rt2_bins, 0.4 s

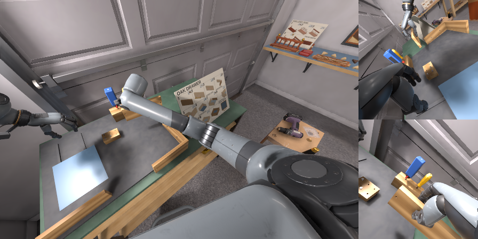R 657 36 185, 2 -2 -100, 97 26 2, 8, tips 17 34 123, 25 59 125, 6 58 125, -13 57 121. L 624 379 159, 1 -1 -100, -40 92 -1, 50, tips 17 -14 124, 27 -80 125, 6 -80 125, -16 -81 121. Base. Camera 125 -24 635, 62 -22 -75, -33 -94 0

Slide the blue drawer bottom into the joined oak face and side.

0 128 128 128 128 128 128 255 128 127 129 128 128 128 128 129 129 128 127 127 128 127 128 128 128 128 123 128 128 128 128 128 128 128 128 128 128 128 128 128 128 146
